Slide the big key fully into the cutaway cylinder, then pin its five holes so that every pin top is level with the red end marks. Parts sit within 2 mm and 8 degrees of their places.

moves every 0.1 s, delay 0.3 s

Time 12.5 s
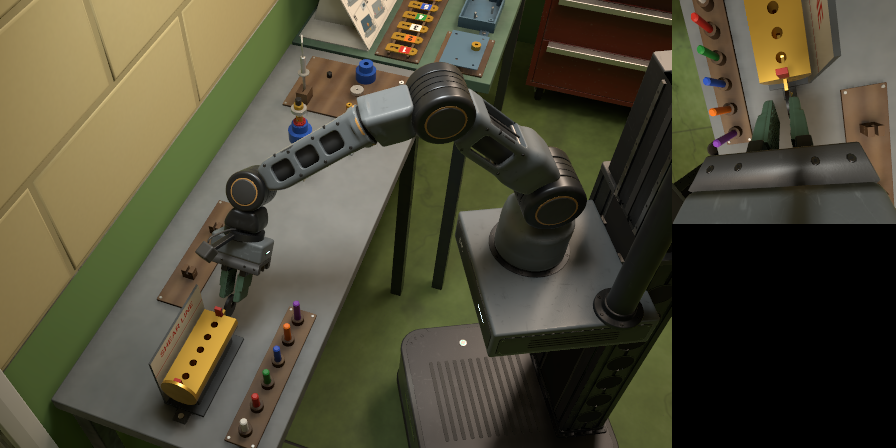C551 R452769427479582447407500538018e538691463

R517506448500509500500
R515512451500508500500
R511514463499507500500
R508511477499504500500
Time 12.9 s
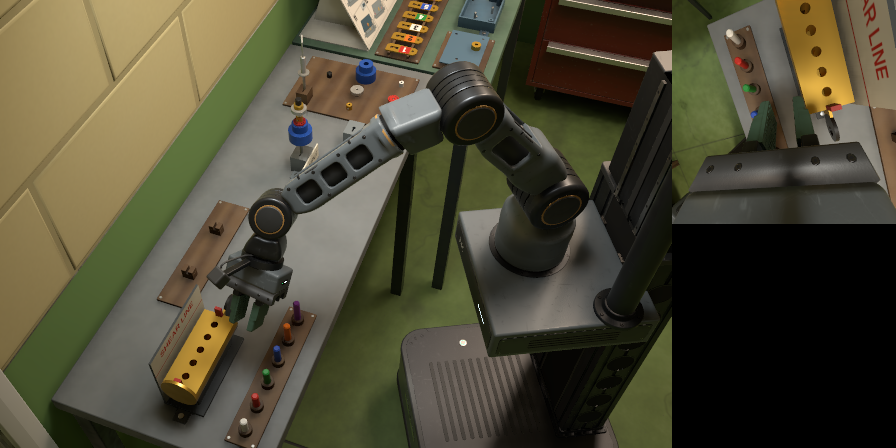C551 R459766408472582451413500549024e545686455

R504505490500502500500
hold
hold
hold
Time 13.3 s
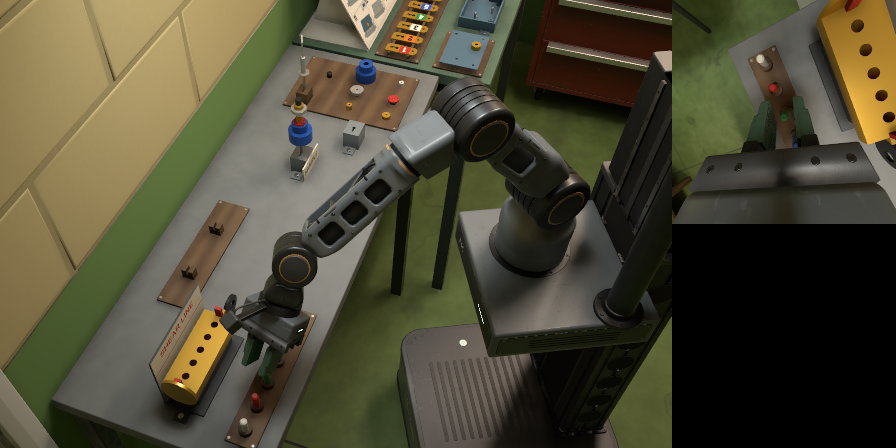C551 R464770392467582453418500557024e547688447

R500500500
R500502500500500500496
R499508500
R498513500
R498515500
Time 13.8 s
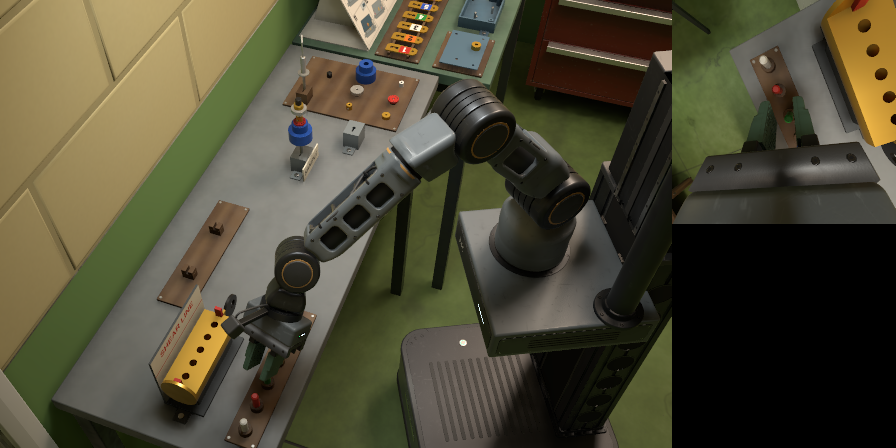C551 R465771391467582454419500558024e547688447

R499513500
R500508500
hold
hold
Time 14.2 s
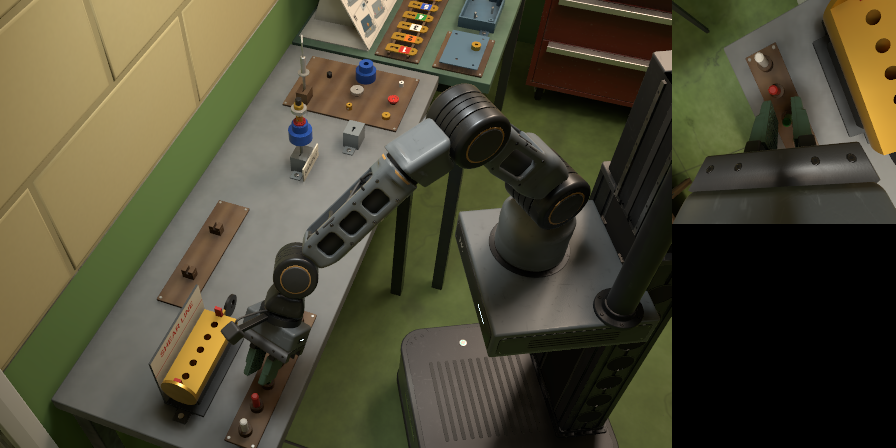C551 R464775391467582454419500558020e545689446

R500499501500500500480
R500500500
hold
hold
hold
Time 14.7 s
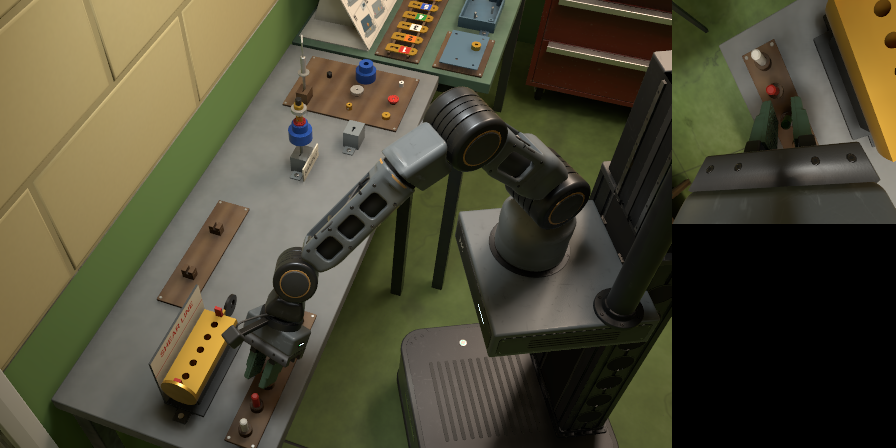C551 R464777391467582454419500558020e544690446

hold
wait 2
R500490501
R499478502
R492466508
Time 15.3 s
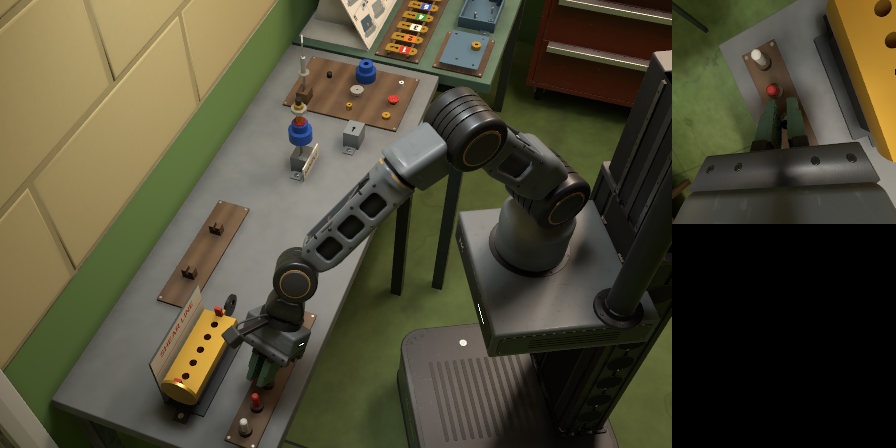C551 R464778391467582454419500558011e544690446

R483461516
R473465527
R467474533
R465486532
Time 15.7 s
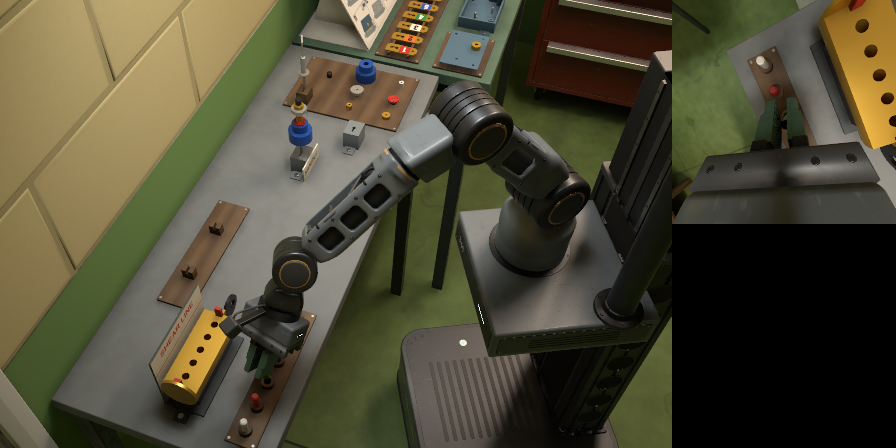C551 R463770392467582454419500558011e546688447

R468496527
R475503520
R481506514
R489504508
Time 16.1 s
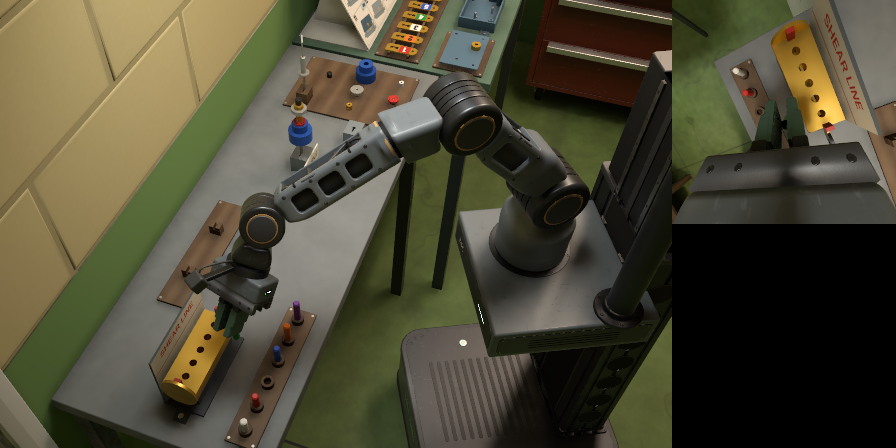C551 R450758404467583454419500558011e542689453

hold
hold
hold
R500501500
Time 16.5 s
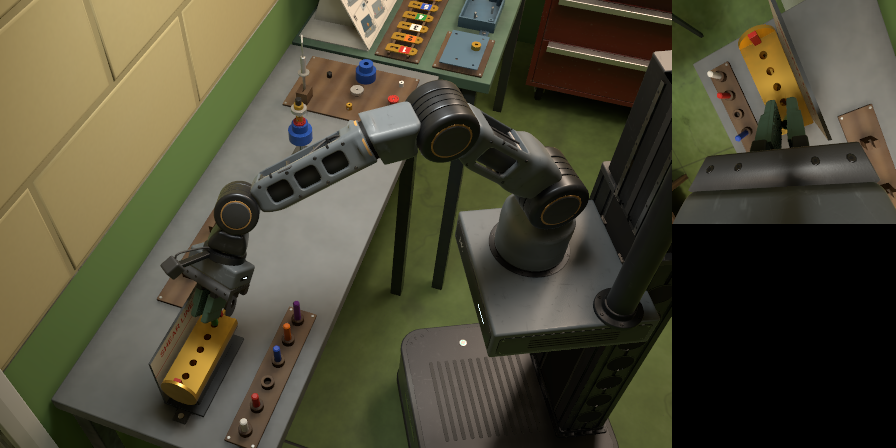C551 R442760410467583454419500558011e536694454

R500502500
R500503500
R500504500
R500505500
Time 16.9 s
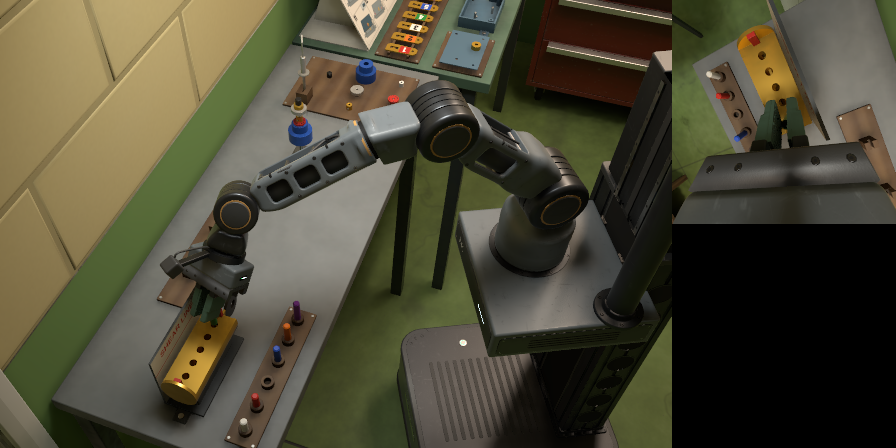C551 R441760410467582454419500558011e536694454

R500506500
R500505500
R500505500
R500505500
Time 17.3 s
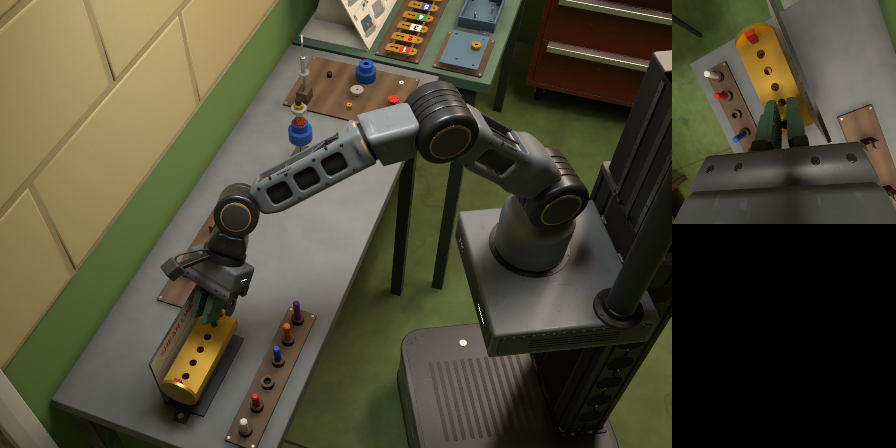C551 R441761410467582454419500558011e536695454

R500506500
R500505500
R500505500
R500505500
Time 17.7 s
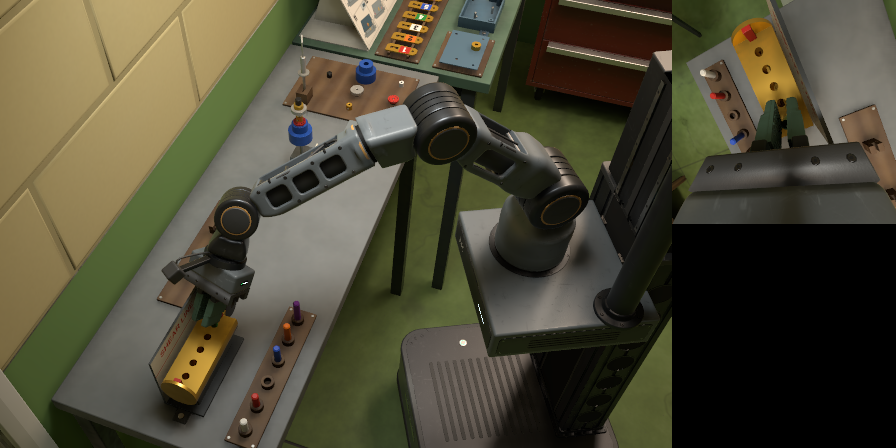C551 R441764410467582454419500558011e535695454

R500505500
R500504500500500500510
R500503500500500500508
hold
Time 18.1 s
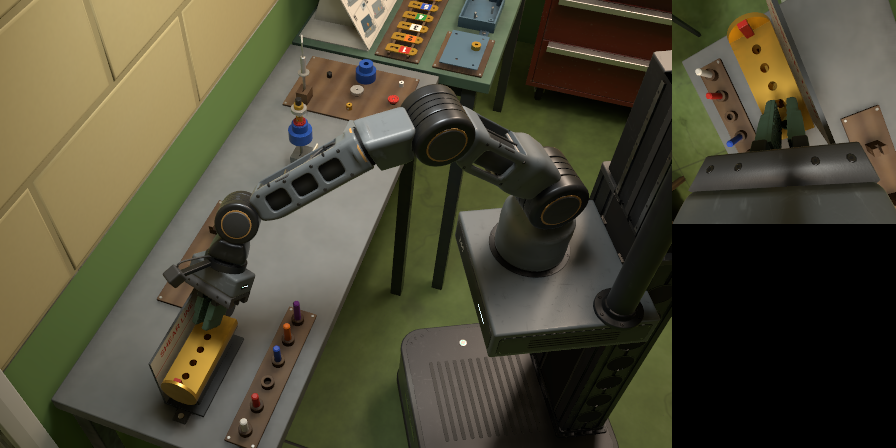C551 R441766410467582454419500558011e535696454

hold
hold
R500500500
hold
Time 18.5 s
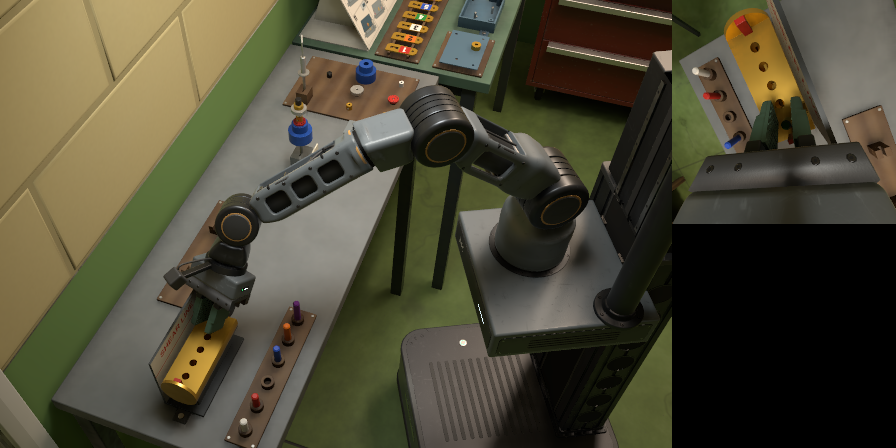C551 R441767410467582454419500558021e535696454

hold
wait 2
R500490500
R502482498500500500505
R510485485500502500500
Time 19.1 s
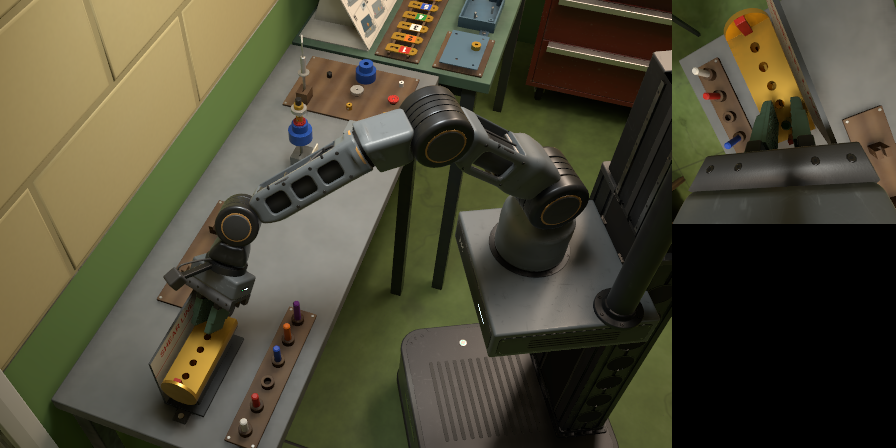C551 R441767410467582454419500558019e535696454

R519496471500504500500
R525508460500505500500
R527515458500506500500
R527518458500506500500
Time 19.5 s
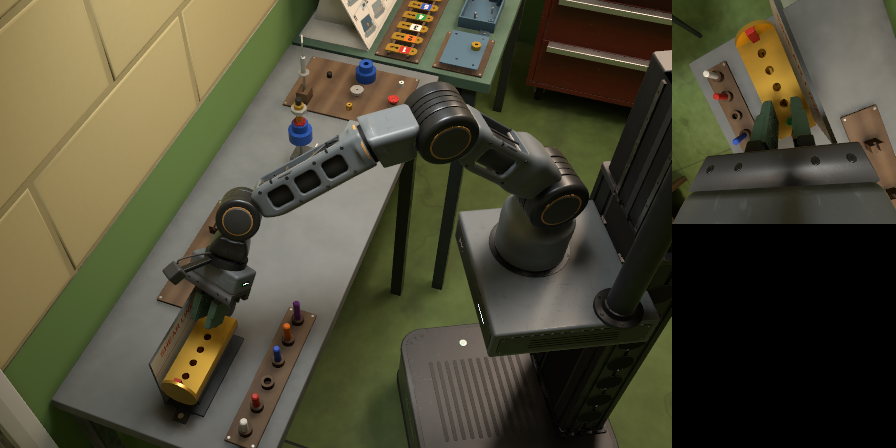C551 R442763410467582454419500558019e537694453

R526518459500505500500
R521514468500504500500
R514510479500503500500
R507505490
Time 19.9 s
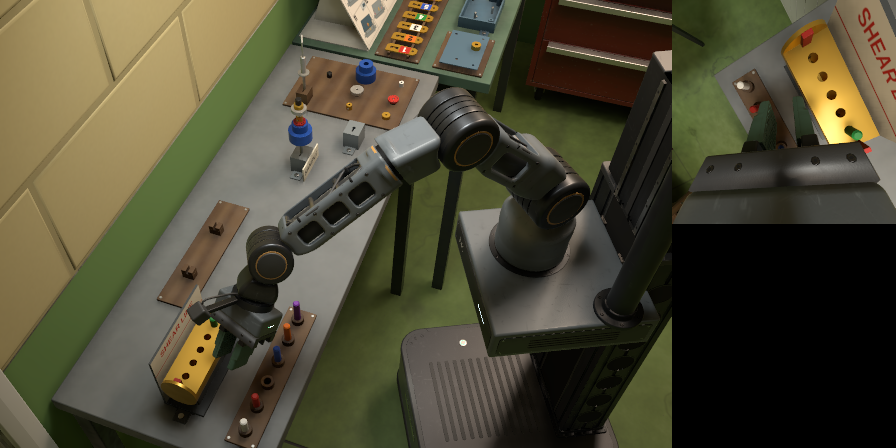C551 R454767391463582457424500565024e542692446

hold
hold
hold
hold
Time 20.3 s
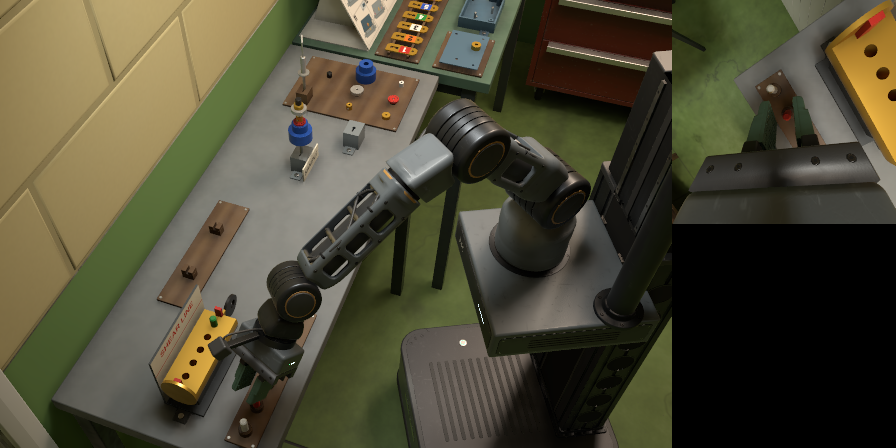C551 R461772381461582459427499569024e545692441

R499506500499500500496
R499513500
R499517500
R500514500
R500508500
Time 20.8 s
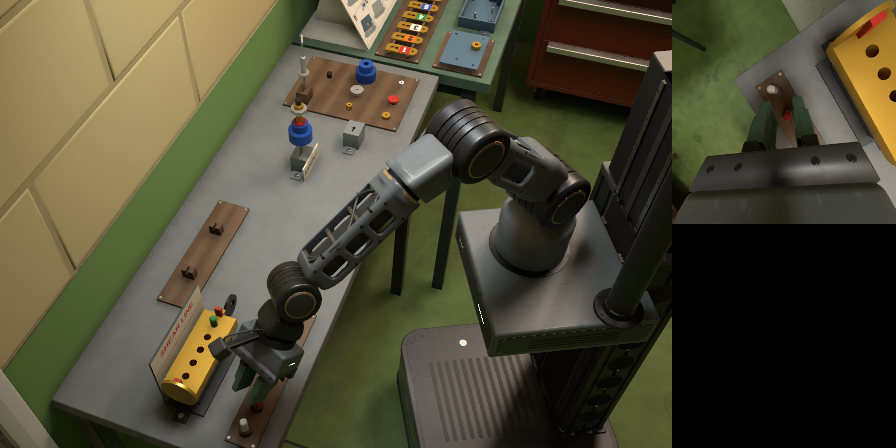C551 R460773381461582459427500569024e544692441

R500503500
hold
R501500500500500500480
hold
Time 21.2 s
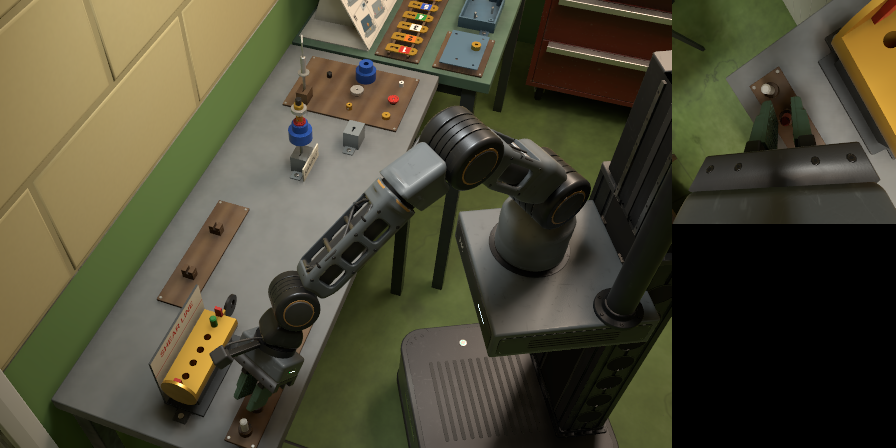C551 R460778381461582458427500569020e542694440

R500500500
hold
hold
hold
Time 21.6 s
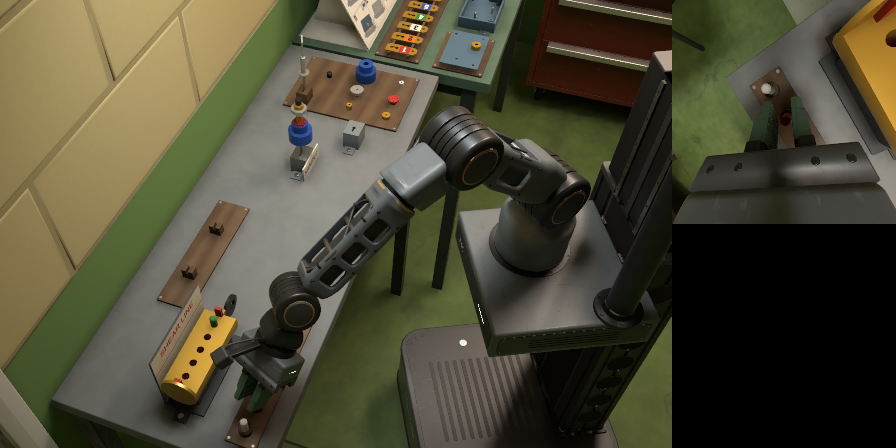C551 R460778381461582458427500569018e542694440

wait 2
R500489500
R499477502
R492464511500502500500
R484461522500503500500
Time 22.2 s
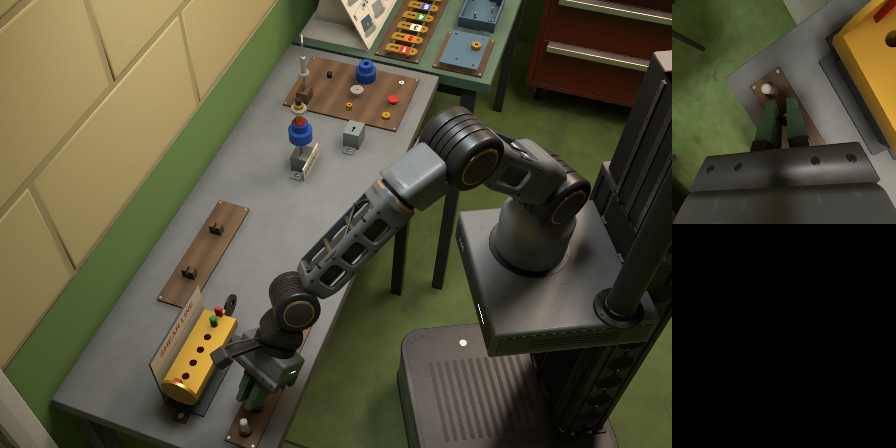C551 R460778381461582458427500569011e542694440

R475465533500504500500
R470474540500504500500
R469487539500504500500
R471497533500503500500
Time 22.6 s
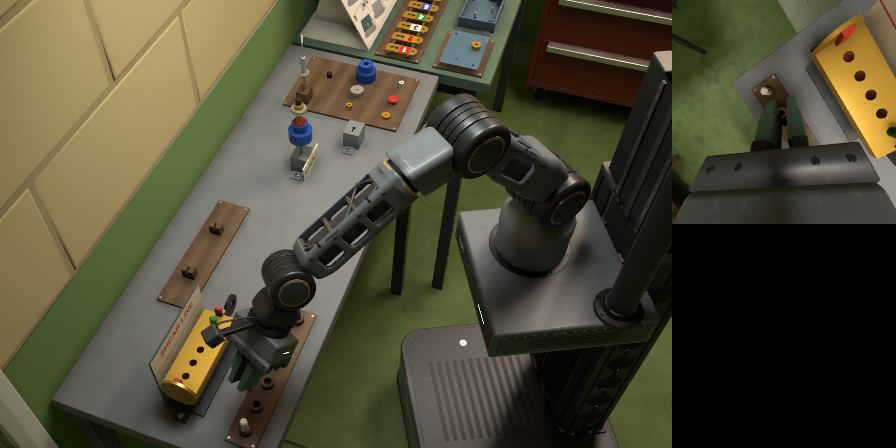C551 R457766386460582459429500570011e545691444

R475503525501502500500
R481506517
R490504509500501500500
R496502503
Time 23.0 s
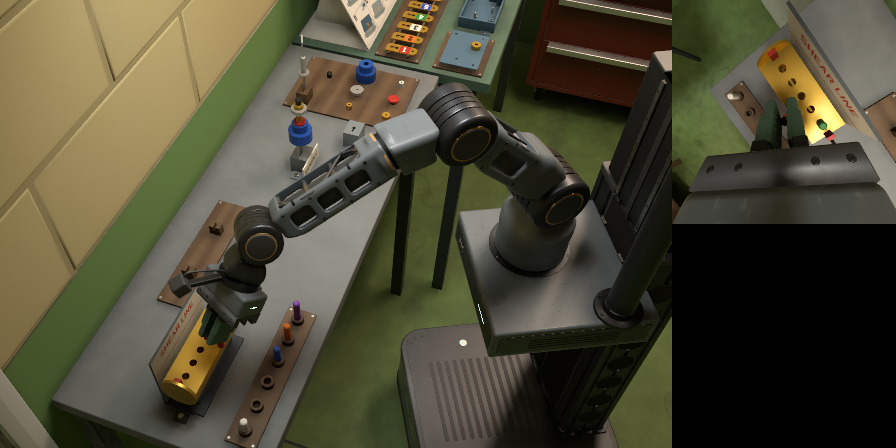C551 R444759401458582461433500574011e541692450

hold
hold
hold
R500502500500500501500
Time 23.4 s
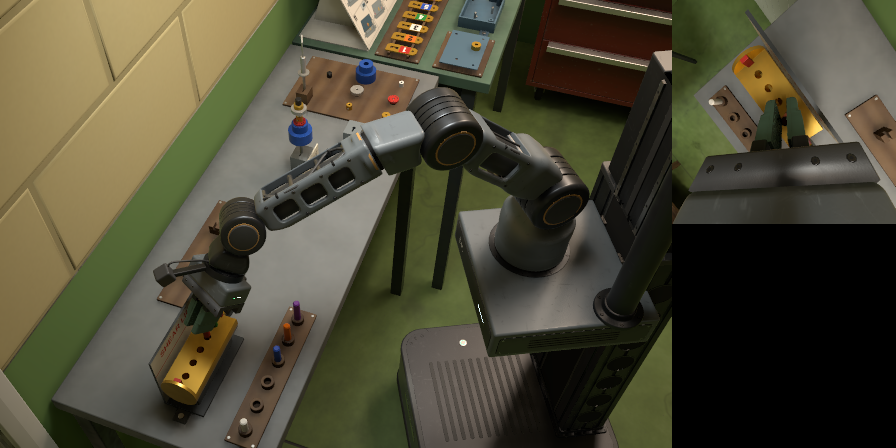C551 R439761406458582462434500575011e537695451

R500504500
R500505500
R500505500
R500505500
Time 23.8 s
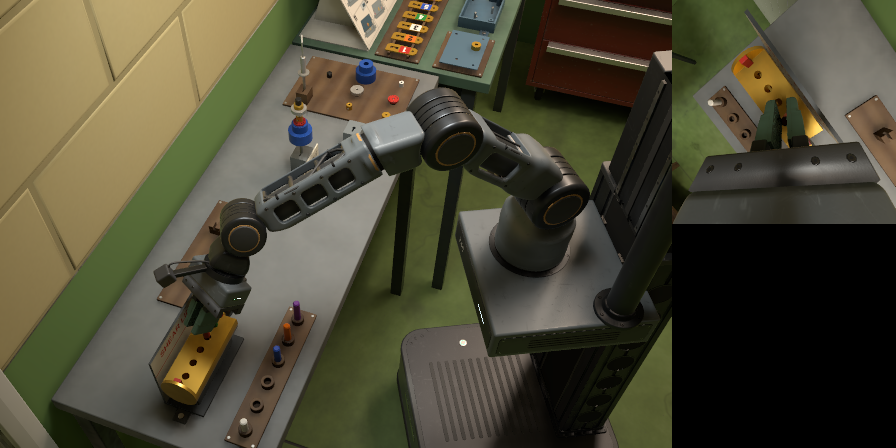C551 R439761406457582462434500575011e537695451

R500505500
R500505500
R500506500
R500506500
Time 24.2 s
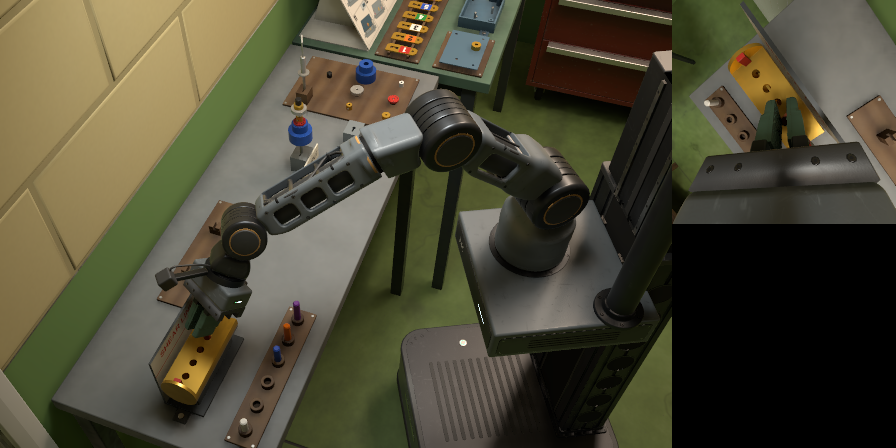C551 R439763406457582462434500575011e537695451

R500505500
R500504500
R500504500500500500510
R500503500500500500508
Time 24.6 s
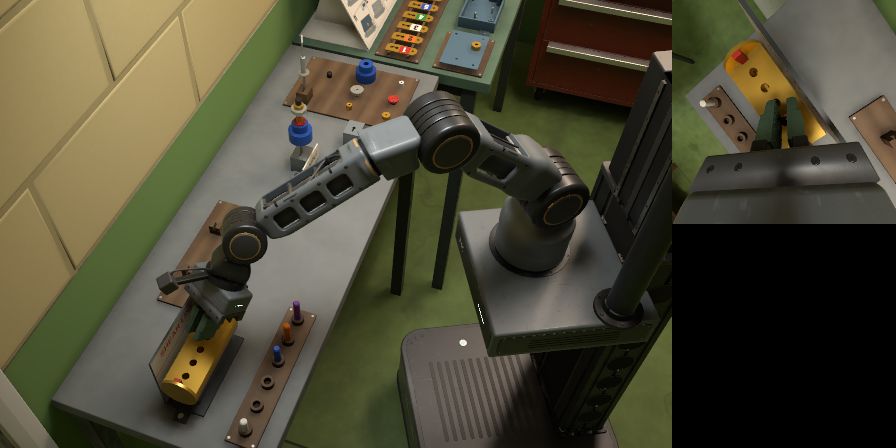C551 R439766406457582462434500575011e536696450

hold
hold
hold
hold
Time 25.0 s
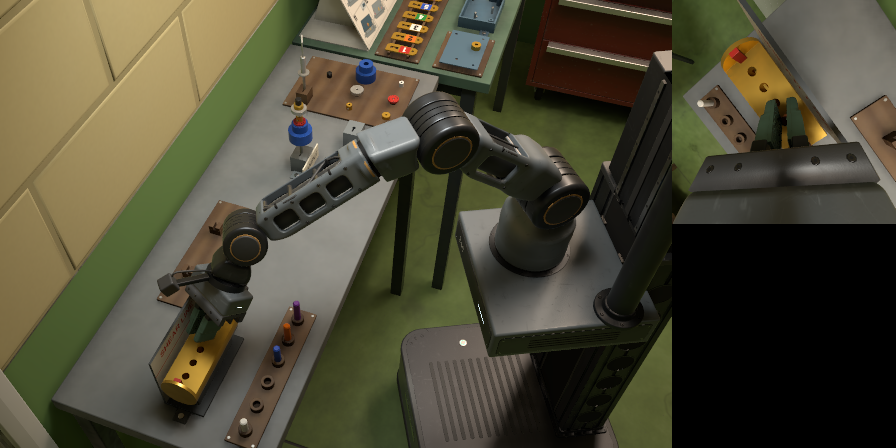C551 R439767406457582462434500575011e536696450

hold
hold
hold
hold
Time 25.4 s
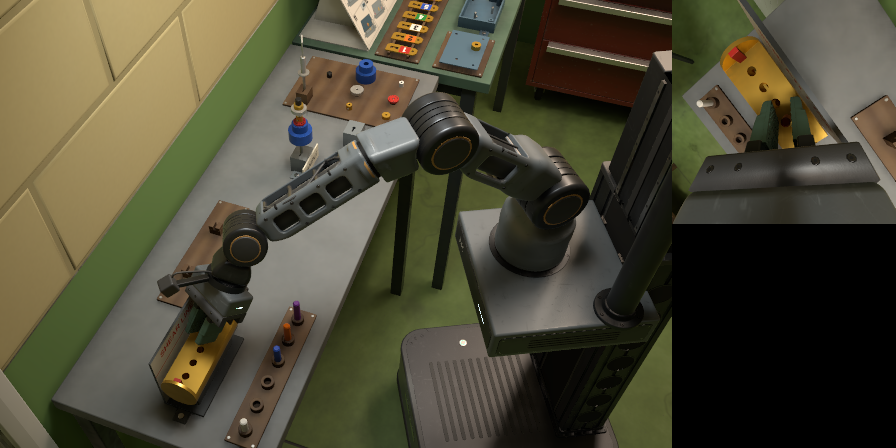C551 R439767406457582462434500575019e536696450

R500490500
R503482501500500500505
R517483503500498500500
R532492506499495500500
